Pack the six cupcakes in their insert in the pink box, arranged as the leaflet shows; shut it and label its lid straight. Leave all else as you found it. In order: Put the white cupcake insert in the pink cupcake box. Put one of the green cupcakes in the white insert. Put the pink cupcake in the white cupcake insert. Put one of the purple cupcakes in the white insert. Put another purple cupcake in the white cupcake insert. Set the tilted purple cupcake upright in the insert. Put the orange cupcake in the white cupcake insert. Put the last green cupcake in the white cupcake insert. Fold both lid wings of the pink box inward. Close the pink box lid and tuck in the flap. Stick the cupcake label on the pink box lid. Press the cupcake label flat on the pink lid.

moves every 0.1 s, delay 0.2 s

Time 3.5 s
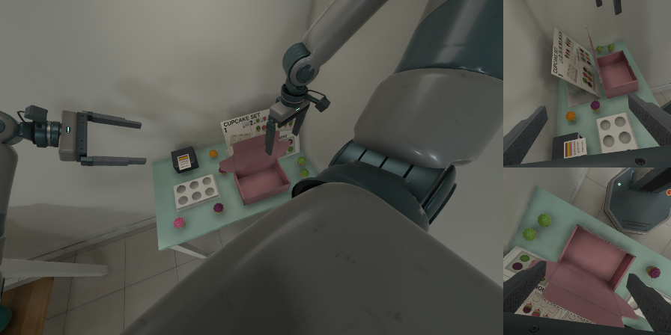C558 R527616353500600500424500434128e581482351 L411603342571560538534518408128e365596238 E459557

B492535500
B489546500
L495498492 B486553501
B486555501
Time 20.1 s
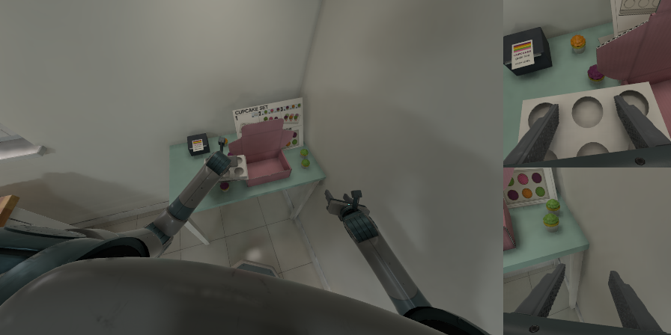C555 R595673338519565574597500475069e614639210 L467669383491577563599501513085e417648282 E511554

L565504517500496499500e562495523
L564508518500495500500e563492521
L563510518500494500500
L562512518500494500500
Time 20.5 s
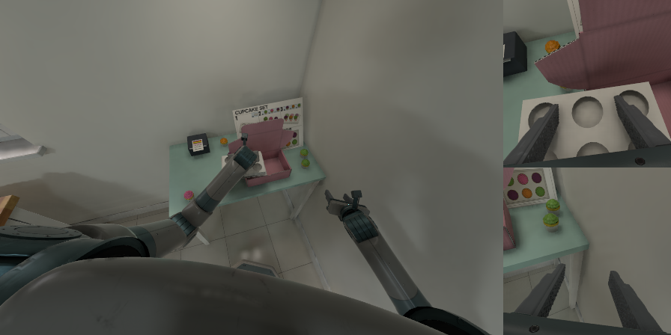C555 R595673338519565574597500475069e614639210 L489669389489578562599500517085e437648290 E511554

L558513516501494499500
L548511513501494499500
L535509509
L520504505
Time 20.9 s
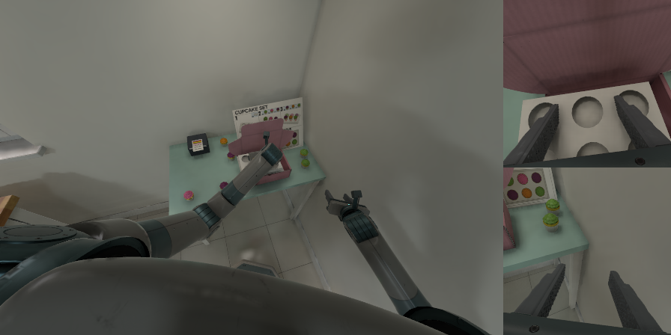C555 R595673338519565574597500475069e613639210 L509674395484578561597501524085e457643297 E511554

L509502502500499499500
hold
hold
L499499499500500500500
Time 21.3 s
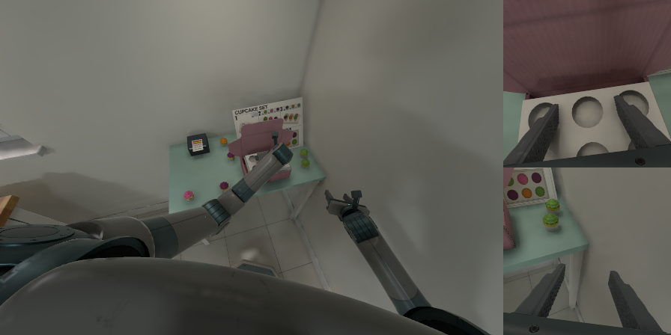C555 R595673338519565574597500475069e613640210 L516675397483578561596500527085e466640299 E511554

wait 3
L498499500
hold
L498499500
L498499499
hold
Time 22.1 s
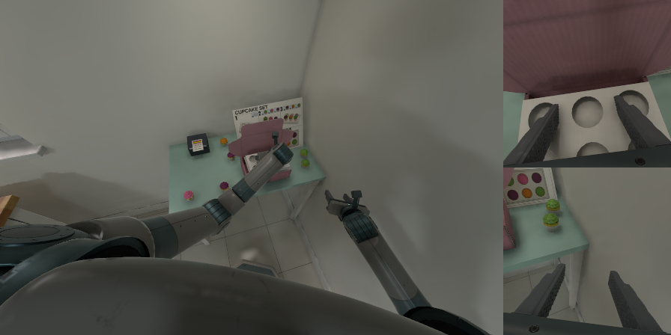C555 R595673338519565574597500475069e613639210 L516675397483578561596500527085e466640300 E511554

hold
L497506506
L495513513
L495519514
L496523509
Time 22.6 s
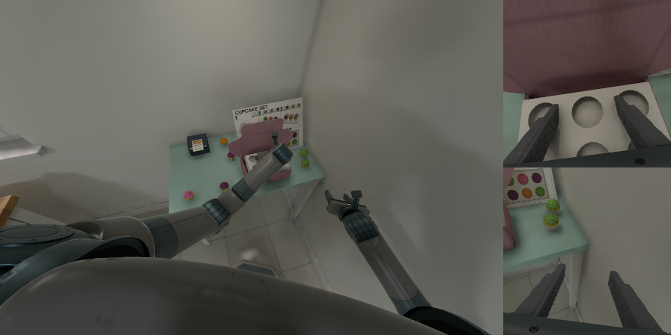C555 R595673338519564574597500475069e613639210 L516677398483578561596500527085e466640300 E511554

L498528503
L499534500
L499540499
L499542499
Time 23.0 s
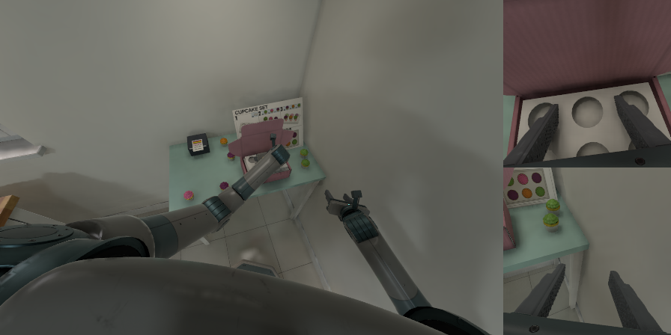C555 R595673338519564574597500475069e613639210 L515686401483579560596500528085e466639301 E511554

L499534499
L499527498500500500527
L499516498
hold
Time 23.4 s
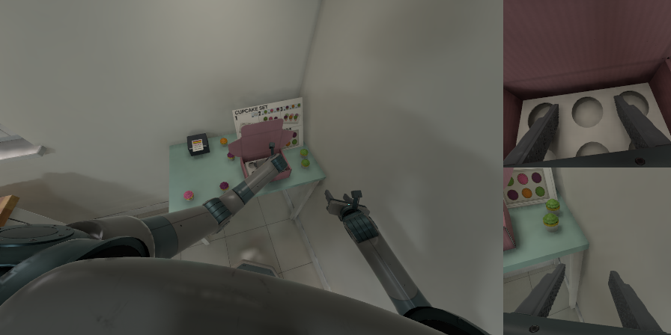C555 R595673338519565574597500475069e613639210 L515699401482578561596500528097e466640300 E511554

hold
hold
hold
R495500514 L499483499e502500499
R491501530 L499466498
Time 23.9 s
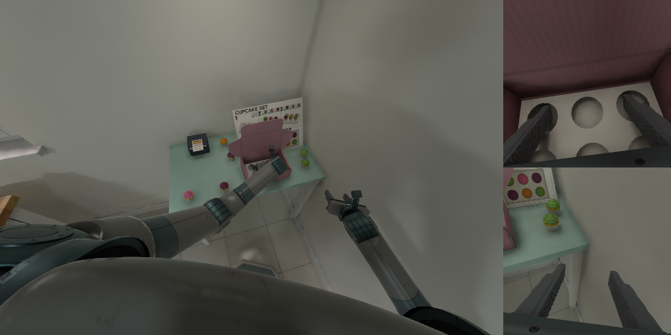C555 R595673338519564574597500475069e613639210 L515701401482578561596500528112e467640300 E511554

R486502548 L501450495
R484502559499499500500e481513561 L500443490
R482502566 L494443483
R481502568 L485449477500501500500
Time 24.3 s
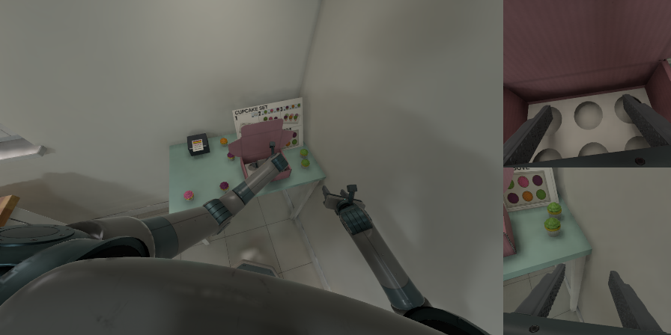C555 R593673346519564574597500475069e611642218 L515692401483578561596500527112e466640300 E511554

R481503568 L469464471500502500500
R481503568e474500566 L455479466501503500500
R481503568500499500500e472497566 L445491463501503501500
R480504568e471493565 L442496462501503501492
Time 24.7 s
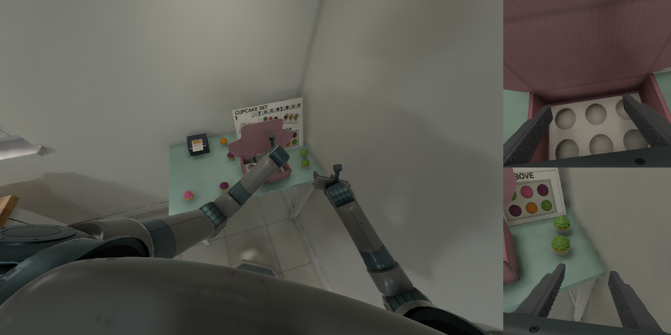C555 R587675368519565573597500475069e603645240 L512675394484578561596500526112e461643296 E511554

R480505568e470489565 L441498463501503501500e444516465
R482507566500500501500e470485563 L441499463501503501487e443513463
R485509558e472484556 L440500463501503501500e441509462
R489510547e477485545 L440501462501503501493e439505461
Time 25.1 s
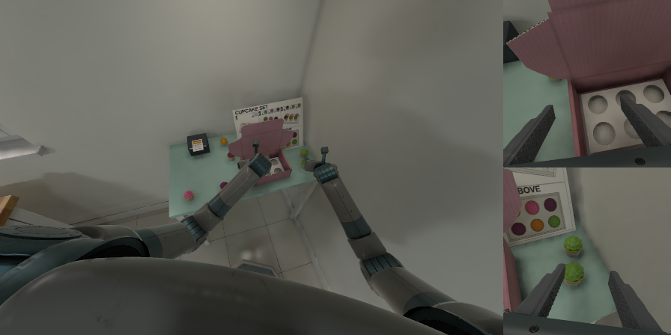C555 R581677394518565573597500476069e592642266 L492673381486577563598500522097e439650283 E511554

R493507530500500500500 L440501462502502501500e438501460
L441502462502502501494e438497459
L441502463e438493458
L442503464502501501493e439488457
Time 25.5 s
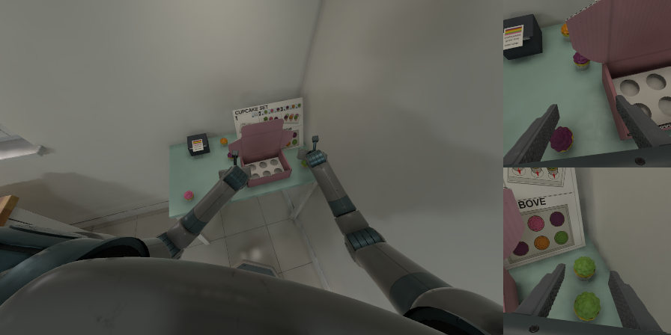C555 R577680409518566573597500476069e586638277 L472674368488576564598500519084e419652269 E511554

L442503464e439484457
L441504465503500501493e439479454
L440504465e440473453
L440505465503499501500e441468453
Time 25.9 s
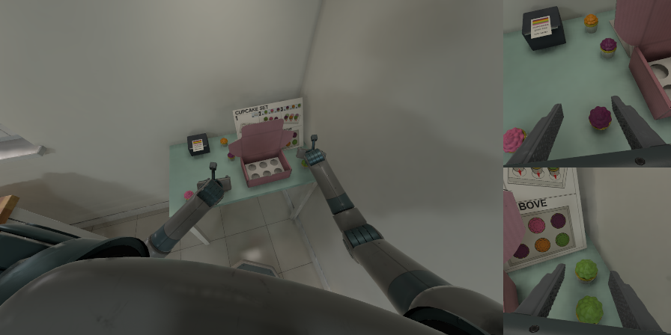C555 R577681410518566573597500476069e586638278 L453675357489574566599500517070e398647254 E511554

L441505465e443463454
L442506466502499501500e447460456
L448507472502499501500
L457508478502499501500
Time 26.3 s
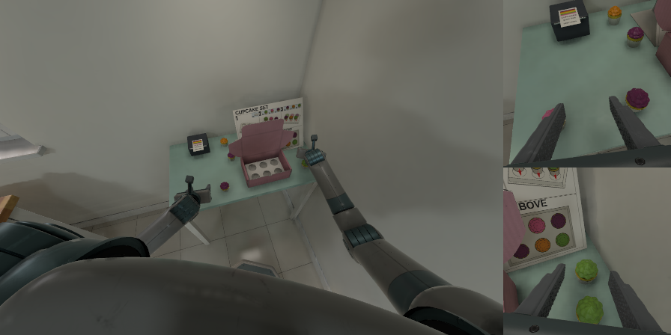C555 R578681410518566573597500476069e586638278 L433677345488572568598500518070e379635238 E511554

L472506487
hold
L495501497
hold
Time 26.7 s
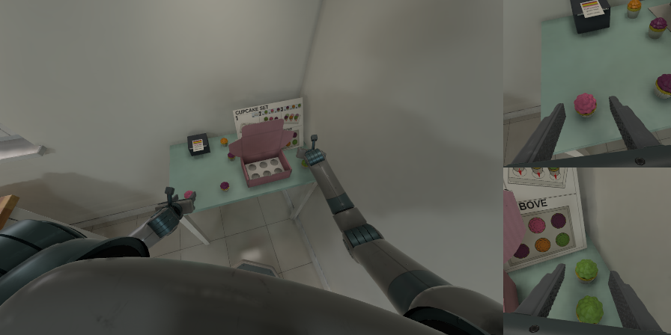C555 R578681410518566573597500476069e586638278 L421679339487571569598500518070e371627231 E511554

hold
hold
hold
hold
R501499499 L502499498
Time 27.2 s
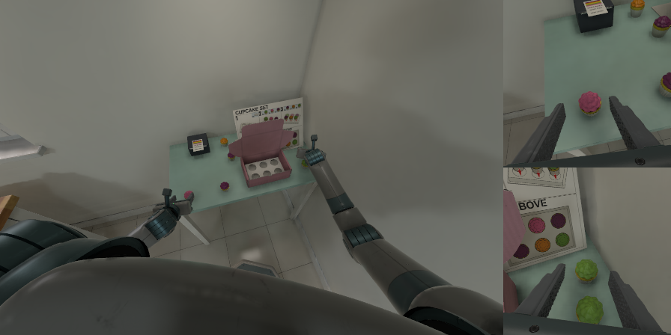C555 R578681410518566573597500476069e586638278 L419680339487571569598500519070e370626230 E511554

R502499499
hold
L502499499
hold
L501499499
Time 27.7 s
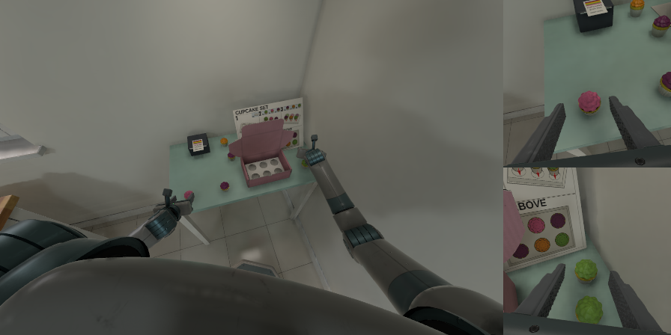C555 R578681410518566573597500476069e586638278 L420680338487571569598500519070e370626230 E511554

hold
R501504503
R503513510
R505522516500500500497
R506527520
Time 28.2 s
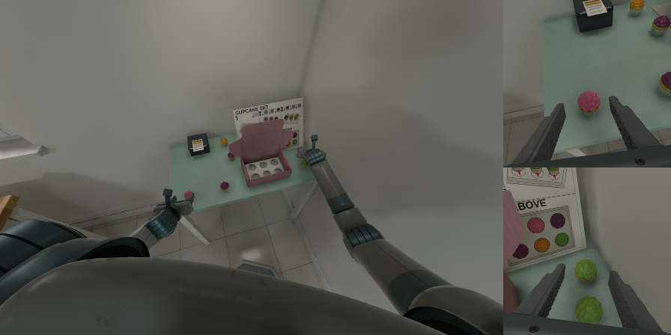C555 R578681411518566573597500476069e586638279 L420680339487571569598500519070e370626230 E511554

R506528520
R506527519
R505522517500500500496
R504518515
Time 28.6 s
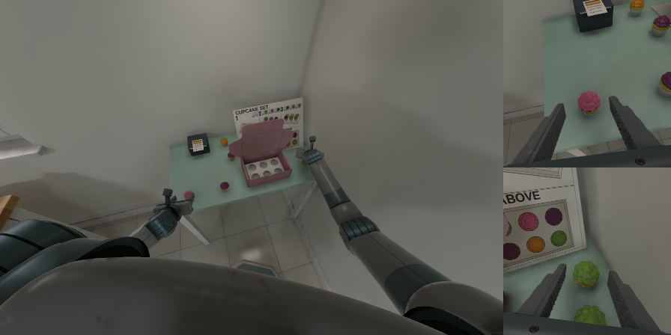C555 R580691417518566573597500476066e582634286 L420680338487571569598500519070e370626230 E511554

R504512511
R502507506
hold
hold
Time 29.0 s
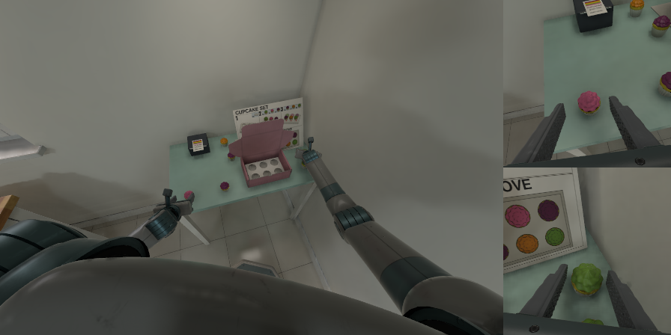C555 R581697422518566573597500476062e579631292 L420680338487571569598500519070e370626230 E511554

R501499499500500500478
hold
hold
hold
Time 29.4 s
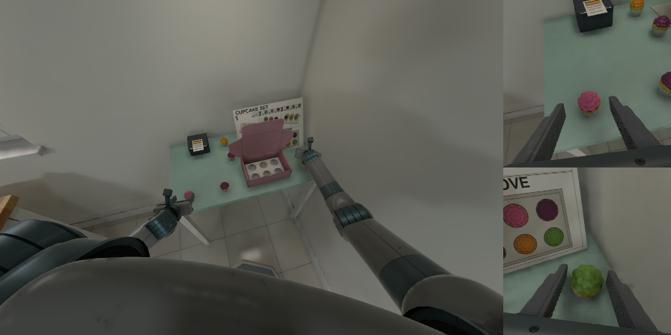C555 R581697423518566573597500476050e579630292 L420680338487571569598500519070e370626230 E511554

hold
hold
R501483499
R498467498501499500500
